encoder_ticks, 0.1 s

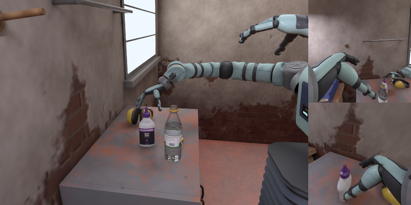R joints 82 51 -62 78 -116 54 -133, 663 -105 1055, 3 57 -82, 100 -5 0, 81, tips 13 -9 104, 18 86 105, 3 88 105. L joints -24 108 89 137 109 -69 122, 336 182 1340, 46 -66 -60, -89 -28 -37, 81, tips 13 10 103, 18 -89 104, 3 -89 105. Torso joints 253. Camera 488 734 1383, 17 -93 -33, -98 -18 -1
2978,2630,1341,2930,724,2661,530,81,13,-9,104,18,86,105,3,88,105,1773,3273,3062,3609,3283,1265,3437,81,13,10,103,18,-89,104,3,-89,105,253

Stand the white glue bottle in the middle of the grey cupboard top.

2957,2593,1327,2921,684,2628,572,81,13,-9,104,18,87,105,3,88,105,1773,3272,3062,3609,3284,1264,3437,81,13,10,103,18,-89,104,3,-89,105,253
